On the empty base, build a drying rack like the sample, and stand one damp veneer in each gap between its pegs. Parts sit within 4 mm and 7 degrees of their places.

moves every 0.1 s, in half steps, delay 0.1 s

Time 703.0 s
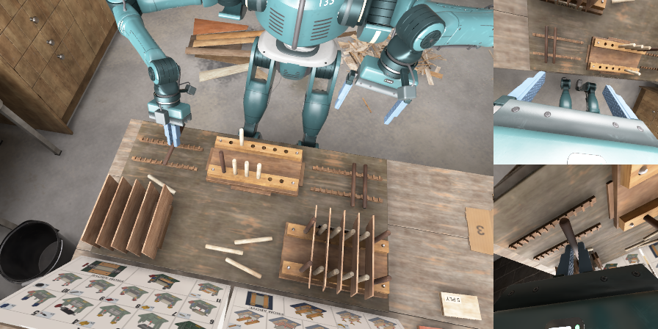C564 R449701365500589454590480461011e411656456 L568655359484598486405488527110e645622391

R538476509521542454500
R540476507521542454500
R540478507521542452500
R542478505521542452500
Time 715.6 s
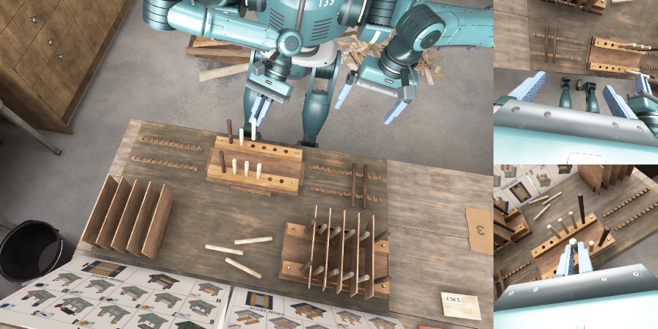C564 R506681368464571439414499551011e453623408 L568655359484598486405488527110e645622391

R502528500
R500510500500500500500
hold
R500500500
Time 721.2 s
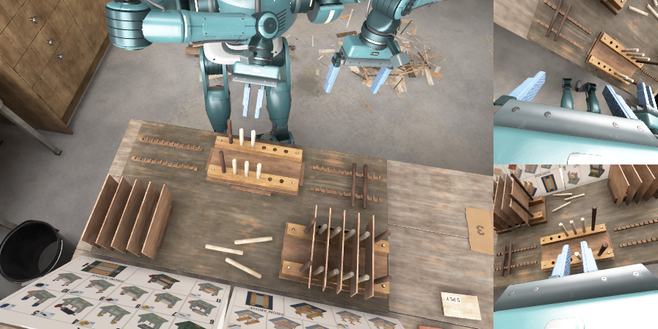C564 R504672369489569429401500515021e441615385 L563655377490598481401488490110e625622434

B502468539
B502470536
B501473533
B501477528
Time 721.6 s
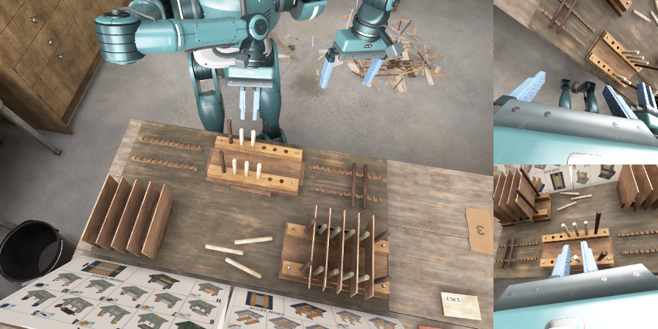C564 R502672367497569428400500504021e439615375 L561655382492598480403488479110e615622446

B501482523
B501486517
B500490512
B500495507
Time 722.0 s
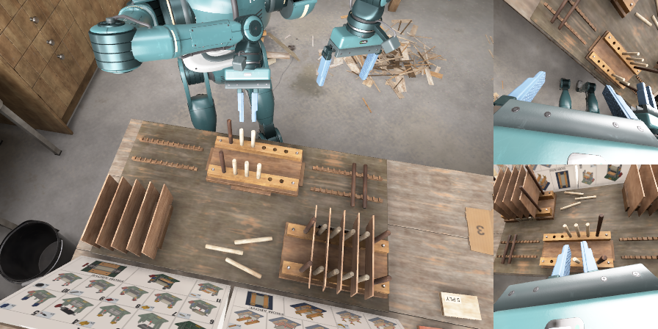C564 R502672366502569428400500497021e438615369 L559655384493598480405488473110e608622452

hold
hold
hold
hold
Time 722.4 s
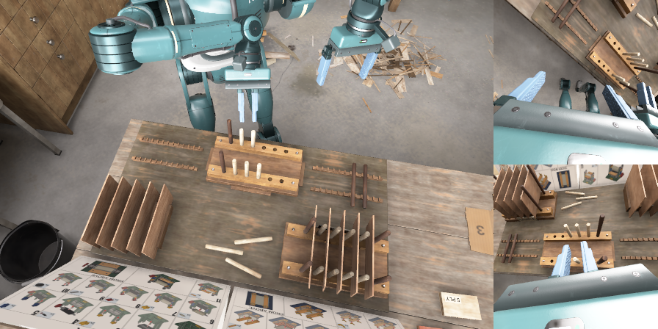C564 R502672366502569428400500497021e438615368 L559655384493598480405488472110e607622453

R493504478 L506500500506498516500
R487508454 L514502500511496532500
R480508428 L516500498515496548500
R476504413500500500515 L514498500517494556500
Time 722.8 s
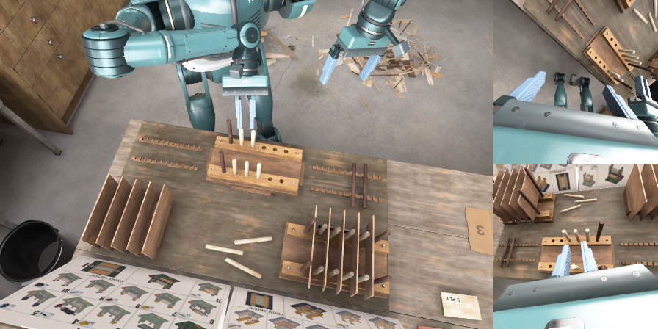C564 R500673359502569428400500497021e434616367 L561655384479596485408475469110e609625454

R470500401500502498500 L514496502519494560500
R470498399504504496500 L514498500519494558500
R472502407512514486500 L516502498515496546500
R474504417521524474500 L516506498511496532500
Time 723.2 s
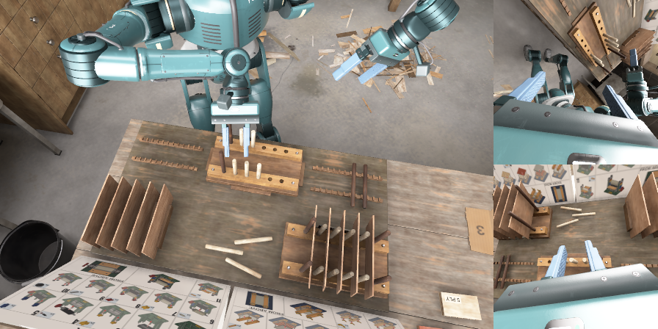C564 R495673338502571430400502499036e421621366 L564655384440580495428443460110e612634457

R480506432527534467500 L510504500506498516500
R483506444531538463500
R487508452531540461500 L500500500500500500500
R489510454531540461500
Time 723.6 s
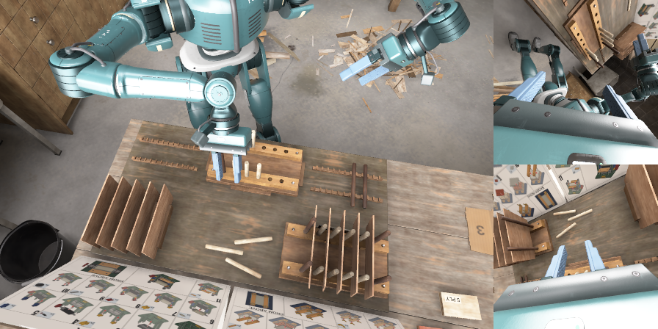C564 R490674324506584446407524527036e413627364 L565655384432573497435437457110e613637458

R489512454533538461500
R489512454533538461500
R489514456533540461500
R491516456533540461500
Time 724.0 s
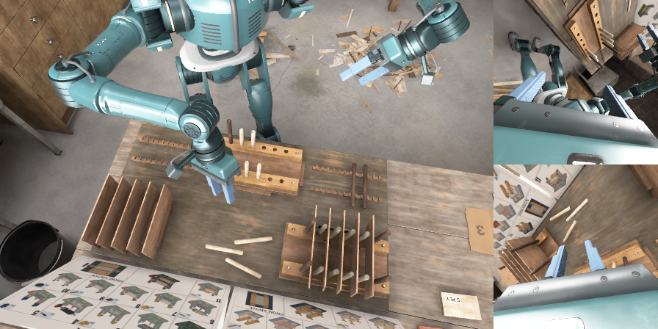C564 R488677314518592465428537559036e409634363 L565655384432573496435437457110e613637458

R493518456533540461500
R493522456533540461500
R493526458531540463500e494532498
R493528458531540463500e496530498
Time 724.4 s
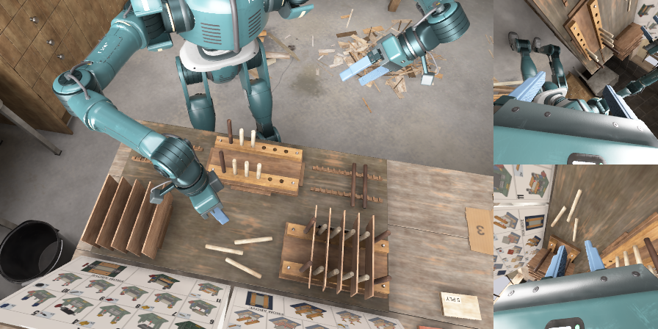C564 R487681305537591480461535585036e408642362 L565655384432573496435437457110e613637458

R495532462533540461500
R495538466533538461500
R497546468531538463500
R497552468529536465500
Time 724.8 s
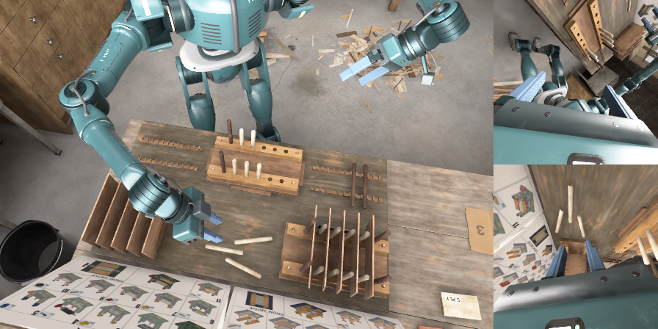C564 R486688297557581488495517598036e407649362 L565655384432573496435437457110e613637458

R497566474523530471500
R496578480516520480500
R498568488508510490500
R500548494
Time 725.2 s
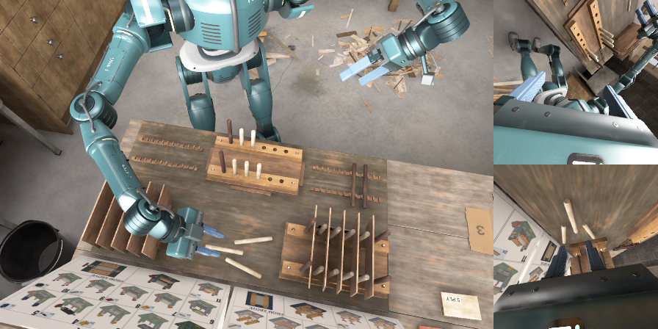C564 R485703292569571489516500599036e408661362 L565655384432573496435437457110e613637458

R500526500
hold
hold
R498500500
hold
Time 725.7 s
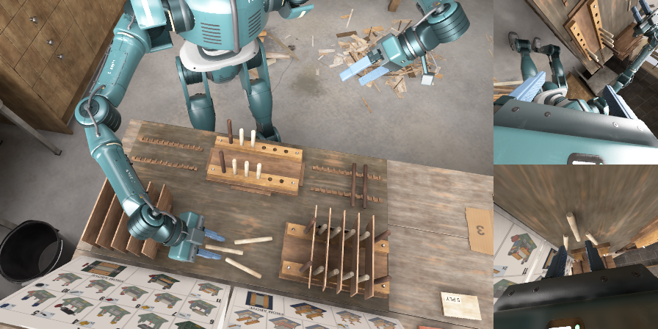C564 R486708291570571488516500599036e409664363 L565655384432573497435437457110e613637458

hold
hold
R504514504500500500490
R506530508
R504536506
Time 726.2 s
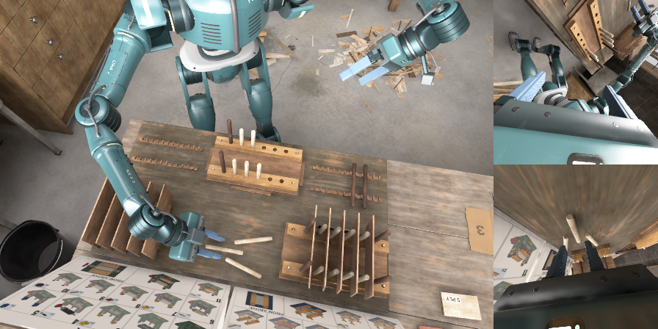C564 R486709292570571488516500599029e409665363 L565655384432573496435437457110e613637458

R502530502
R500520500
R500514502500500500474
R500506500
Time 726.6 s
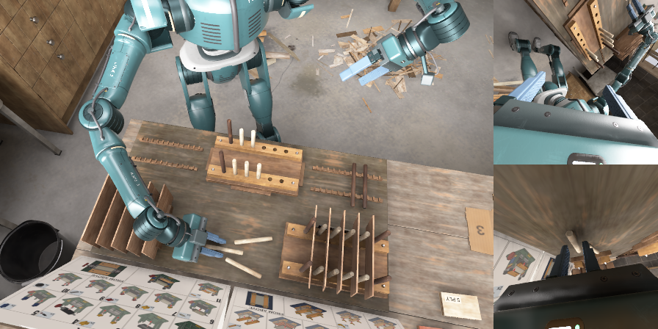C564 R486715292570571489516500599021e409668363 L565655384432573497435437457110e613637458

hold
R500502500
hold
hold
R502482500
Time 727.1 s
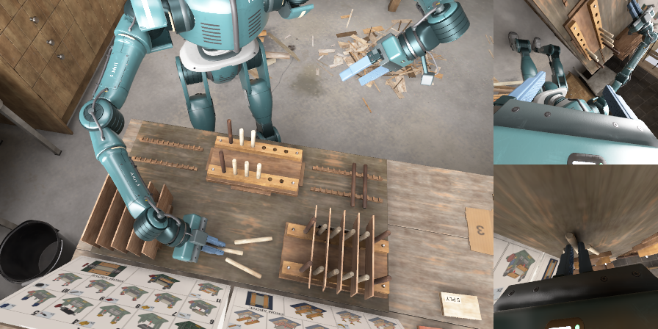C564 R486716292570571488516500599011e409668363 L565655384432573496435437457110e613637458

R502460502
R506440508498496504500
R514436518494490510500
R521436531483480522500
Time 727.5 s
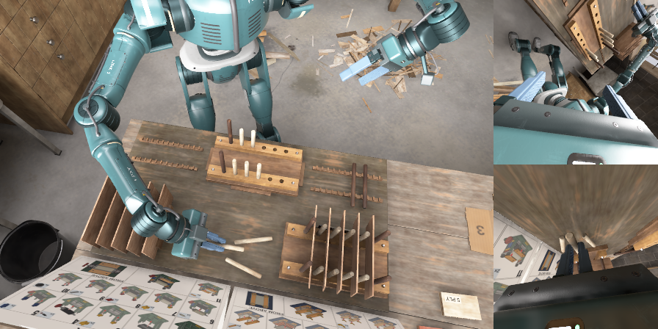C564 R487707294569572489514502599011e408664363 L565655384432573497435437457110e613637458

R527440543475470531500
R529450547473466535500
R529456547471464537500e518440492 Le500500500
R529460545471462539500
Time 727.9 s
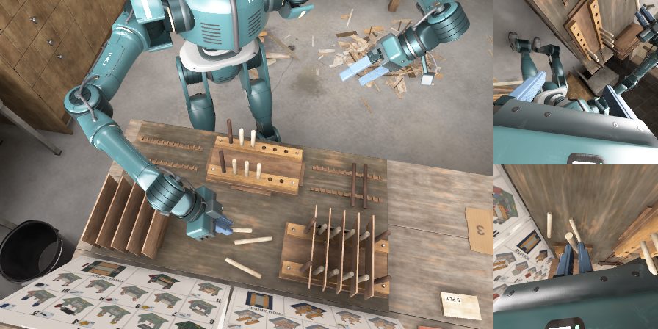C564 R492695303553584487491521597011e408654362 L565655384432573497435437457110e613637458

R529460547471462541500
R531462547471462539500
R531462547469462539500
R531464547469462539500
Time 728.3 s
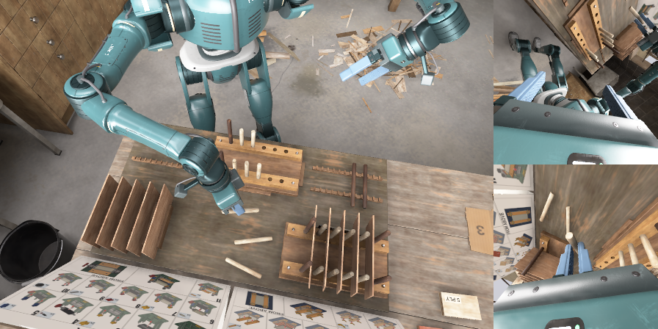C564 R498687312531592479457534583011e414642361 L565655384432573497435437457110e613637458

R533464547471462539500
R535466547471462539500
R535468549471464539500
R535470551471464539500
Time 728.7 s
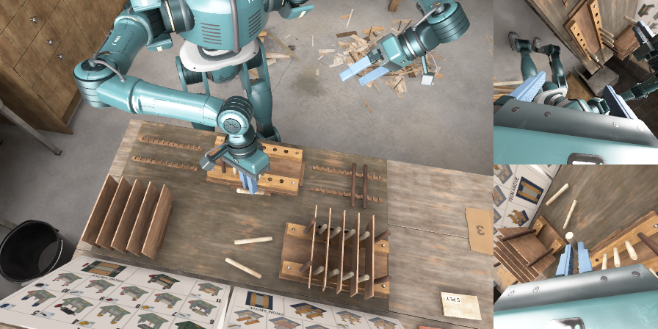C564 R505679323512592463426533559011e424632361 L565655384432573497435437457110e613637458

R537472551469462539500
R539478549469462539500
R539486549471464539500
R537510547473466537500
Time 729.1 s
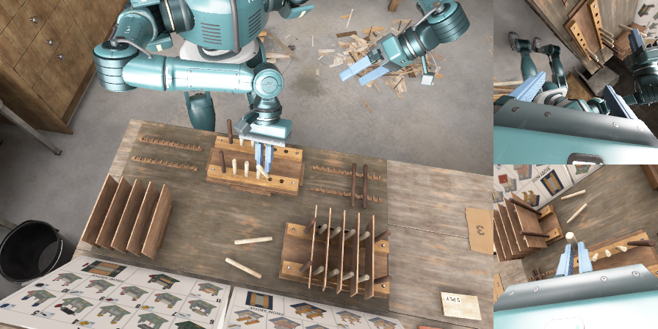C564 R513674334499582443406519529011e437623364 L565655384432573497435437457110e613637458

R531536541475468533500
R517564522481478524500
R506578506490488512500e530522499
R500570500e516524494
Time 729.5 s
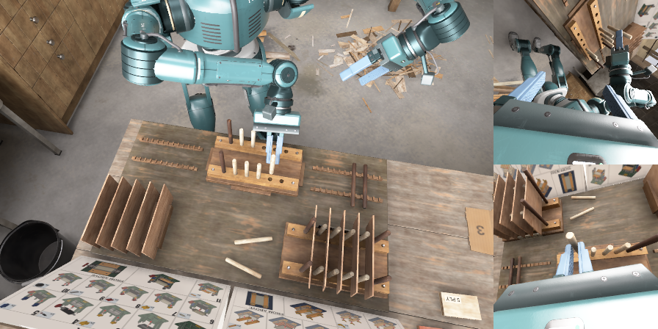C564 R518683340494571430400501509011e449622367 L565655384432573497435437457110e613637458

R500548502500498500500
R500524502
R500510500
hold
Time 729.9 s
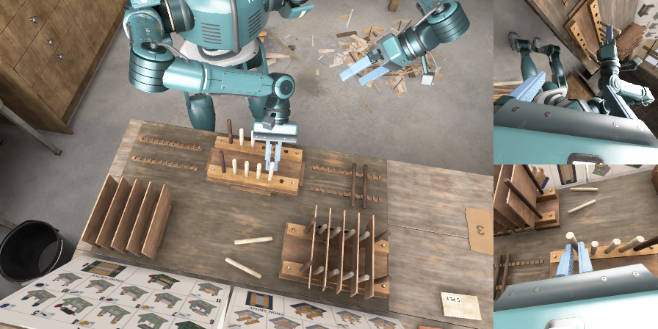C564 R518692340495571429400500507011e452626366 L565655384432573496435437457110e613637458

hold
hold
R500506502500500502500
R500512506498500502500
R502516506
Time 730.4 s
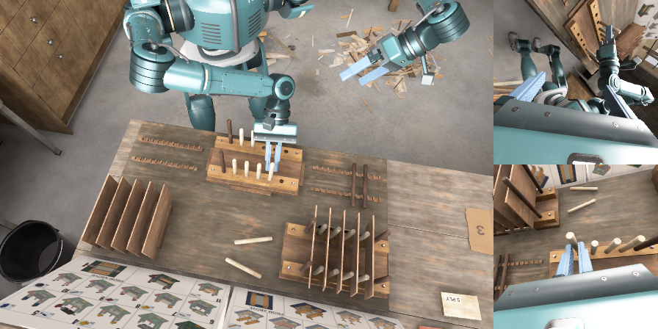C564 R518693341495571429400500507011e452626366 L565655384432573497435437457110e613637458

R500516502
R500520500
R500528500
R500536500
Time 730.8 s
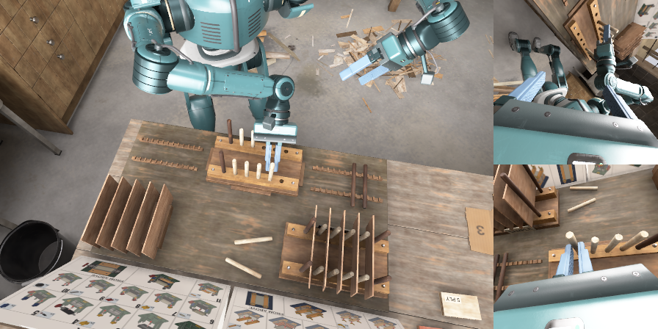C564 R518695341495568427400500508011e454627366 L565655385432573496435437457110e613637458

R498542500
hold
R498528500
hold
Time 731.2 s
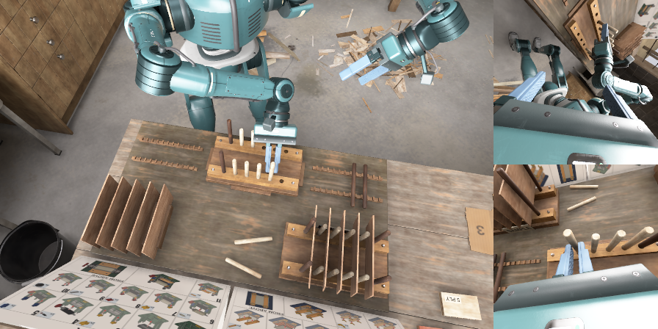C564 R519697341495568427400500508011e455629366 L565655385432573496435437457110e613637458

hold
R498508498
R498490498
R498476498
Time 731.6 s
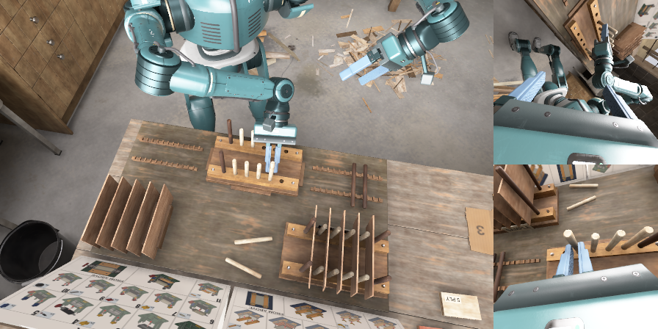C564 R518697341495569428400500507011e455629366 L565655385432573496435437457110e613637458

R500466498
R500476500
hold
R500498500
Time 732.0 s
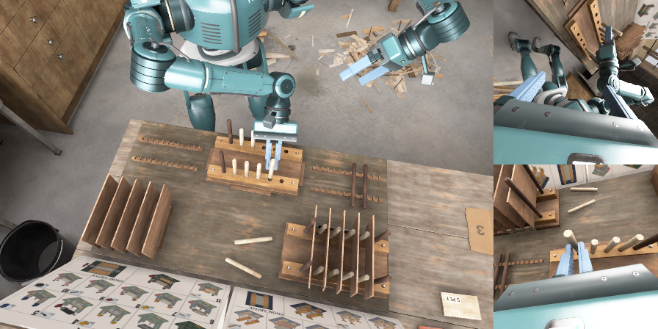C564 R518692341495570429400500507011e453626366 L565655384432573496435437457110e613637458

hold
hold
hold
R502482498500502500500
R502470498500506500500
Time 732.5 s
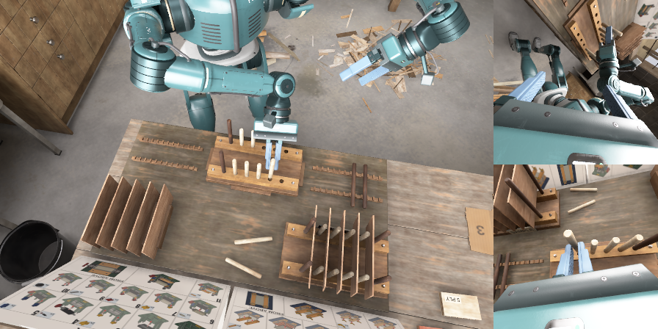C564 R518692341494570429400500508011e453626366 L565655384432573497435437457110e613637458

R502490500502520498500
R500522502502532498500
R500534502500528498500
R500530502500516500500
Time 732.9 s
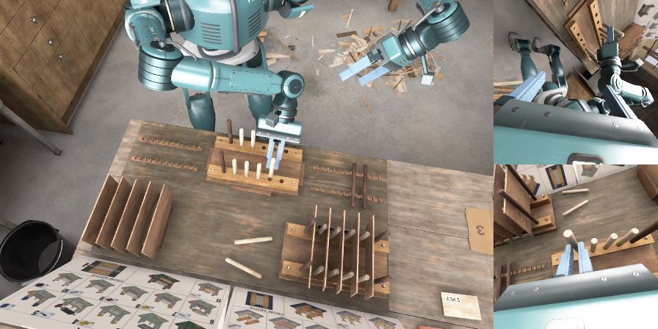C564 R519691341484571431403501524011e456626368 L565655384432573497435437457110e613637458

R498518502500506500500
hold
R500502500
R500502500
hold
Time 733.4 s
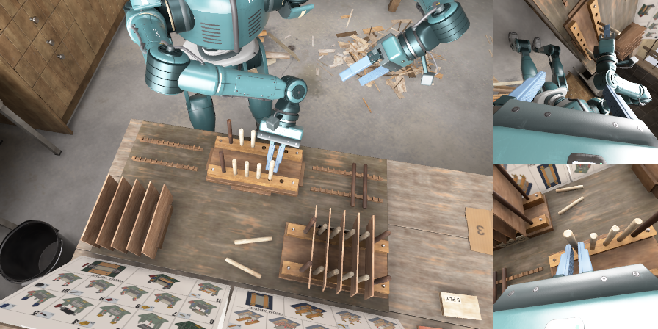C564 R518695341481571432404501528011e459629368 L565655384432573497435437457110e613637458

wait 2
R500506500498500500500
R500512500496500500500
R500516502
R500516500
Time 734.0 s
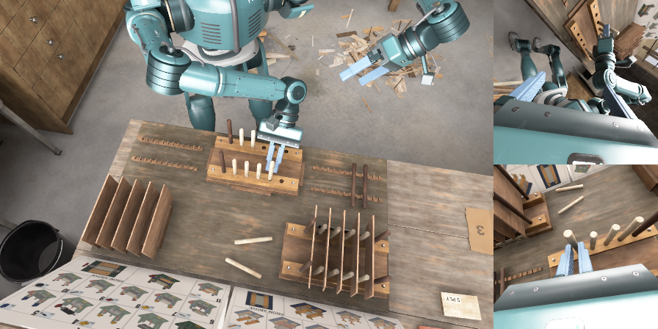C564 R518696341481570431404501528011e460630368 L565655384432573497435437457110e613637458

R500518500
R500522500
R500522500
R500518500
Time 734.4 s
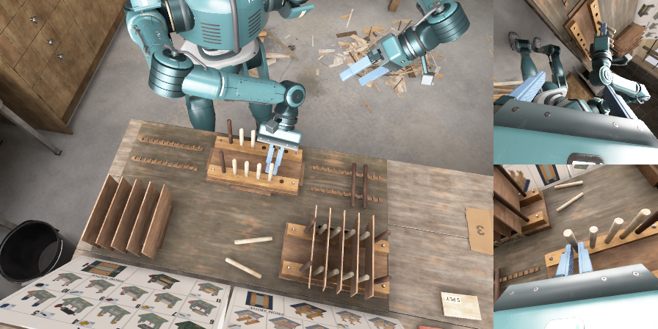C564 R518700341481570431404502528011e461632367 L565655384432573497435437457110e613637458

R500510500
hold
hold
R500500502500500500510
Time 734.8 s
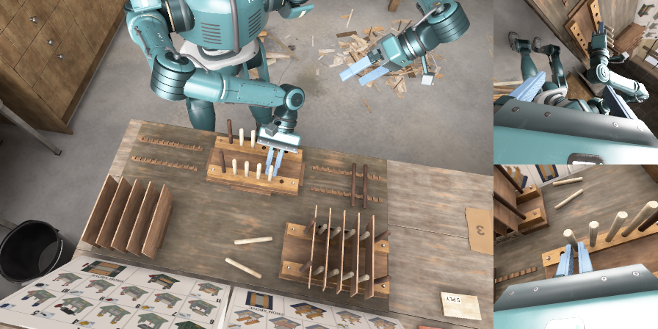C564 R518702341481570431404502528011e461634367 L565655384432573497435437457110e613637458

hold
hold
hold
R500498500
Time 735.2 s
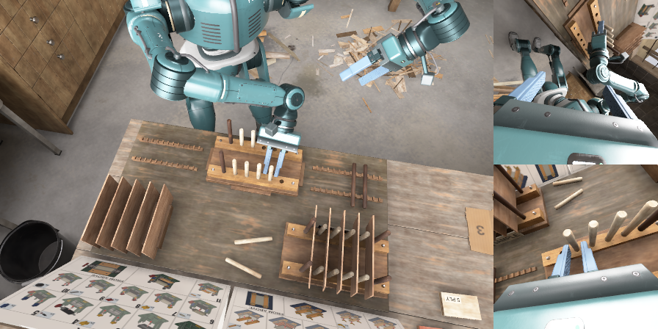C564 R518702342481570431404502528021e461634367 L565655384432573497435437457110e613637458

R504480508
R506458516
R507440522
R505434522500502500500
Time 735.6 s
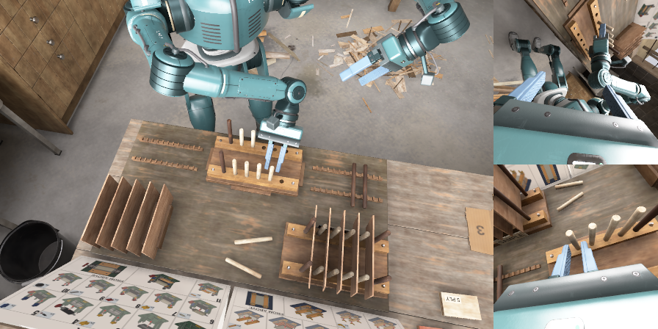C564 R519696344481570431404502528021e461631368 L565655384432573497435437457110e613637458

R502426514502506494500
R496426500506512486500
R483444472513524472500
R473470447519534458515
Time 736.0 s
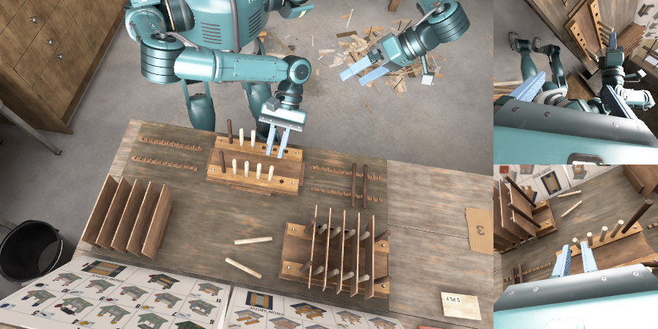C564 R519681346482573434406508534021e458623369 L565655384432573496435437457110e613637458

R469494435521538452500
R472506433521540450500
R473514435523540453500
R473516435523540453500
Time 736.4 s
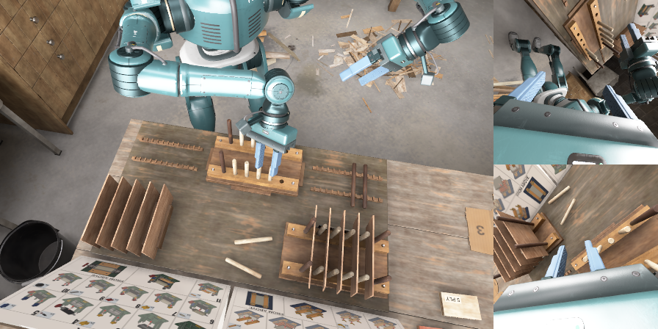C564 R513680332494587451427530561036e443626364 L565655384432573496435437457110e613637458

R475520435521542450500
R475522435519542450500
R475524437521540452500
R477524435521540452500
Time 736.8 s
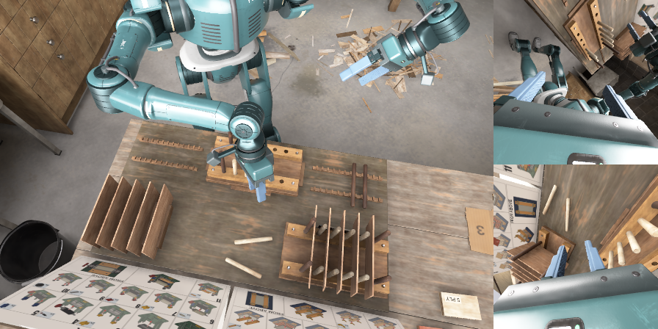C564 R508684318515593465462538584036e429635360 L565655384432573496435437457110e613637458

R477526435521540450500
R477526435521540450500
R477528435521540450500
R479530436519542450500
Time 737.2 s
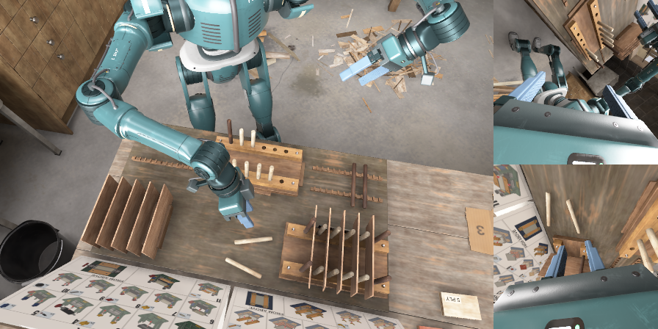C564 R503689304539588473501529596036e419646360 L565655384432573496435437457110e613637458

R477534435519540452500
R477538435519538454500
R474548433517532462500
R473556437511522474500
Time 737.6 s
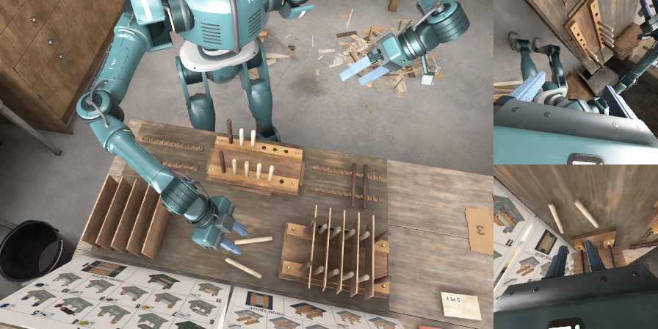C564 R499697290560575472535507593036e414657360 L565655384432573496435437457110e613637458

R483554456504512486500
R491544476
R496524490
hold
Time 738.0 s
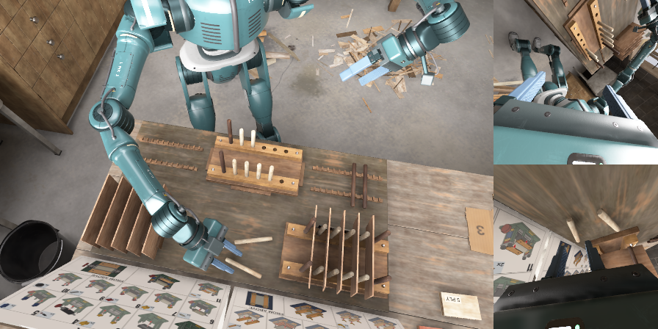C564 R495707282564570470543500590036e417665361 L565655384432573496435437457110e613637458

R500502500
hold
hold
hold
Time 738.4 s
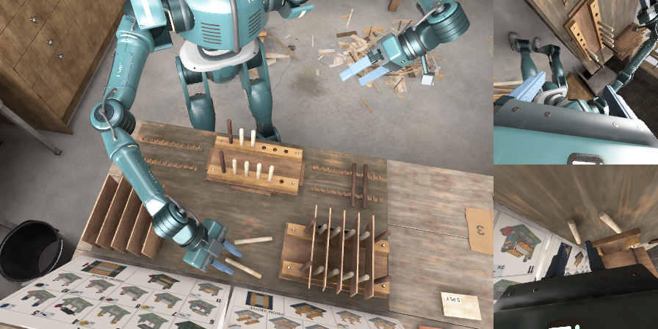C564 R495708282564570470543500590036e418666361 L565655384432573497435437457110e613637458

R504514502500500500490
R506526504
R504532504
R502528500
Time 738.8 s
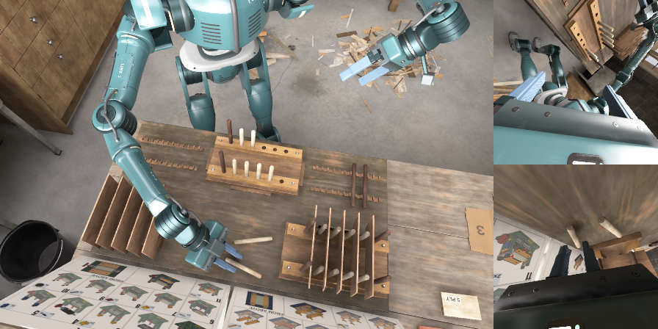C564 R496711282564570470543500590026e418667361 L565655384432573497435437457110e613637458

R500522500
R500514500500500500474
R500508500
hold
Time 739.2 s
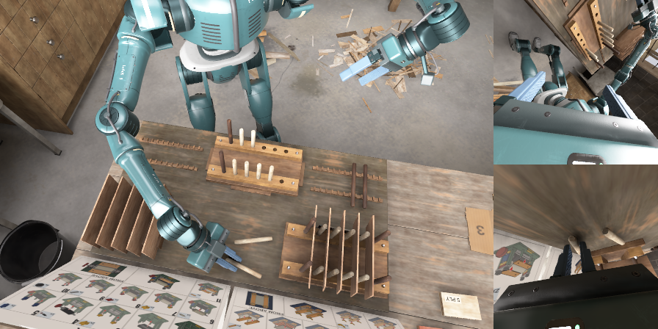C564 R496716282564570470543500590012e419669361 L565655384432573497435437457110e613637458

R500502500
hold
hold
R500480502
R502456506500496502500
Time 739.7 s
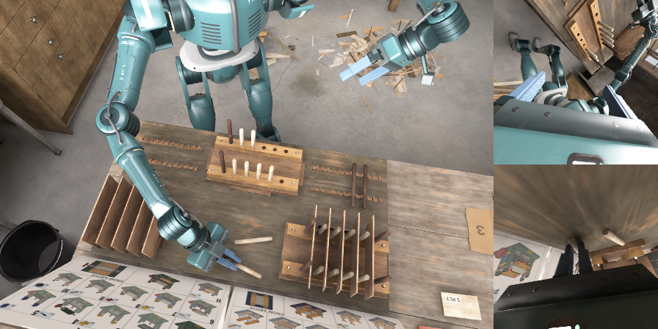C564 R496716282564571470543500590011e419670361 L565655384432573496435437457110e613637458

R506428518496490510500
R509418532492484518500
R511416546485474528500
R511424556479464536500
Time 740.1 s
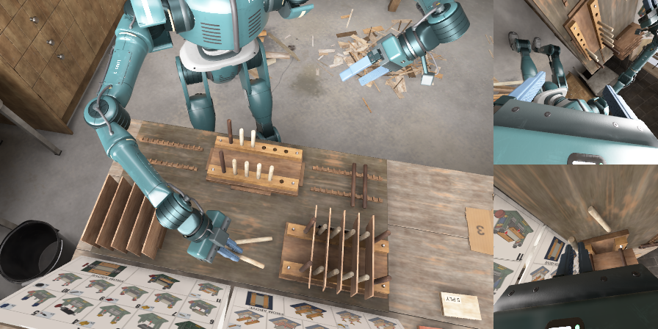C564 R497701287560575472534508594011e416662361 L565655384432573497435437457110e613637458

R513432562477460541500e496434498 Le500502500
R514436566477458543500e504434500 Le498492500
R514440570477458543500e510440500
R514444572477458543500e514444502
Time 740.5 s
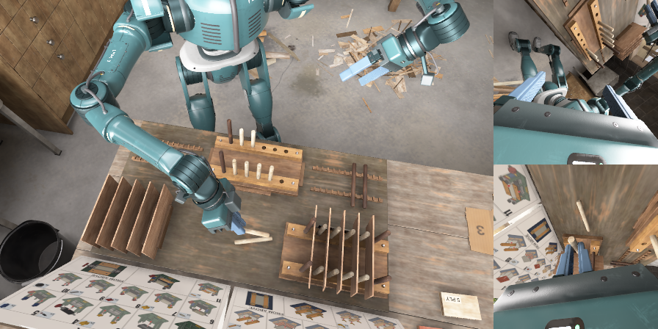C564 R500686301543586472500531595011e414648360 L566655384432573497435437457110e613637458

R516446572477458543500e520442504
R518448574477458543500
R518450576477458541500
R516454578477458541500
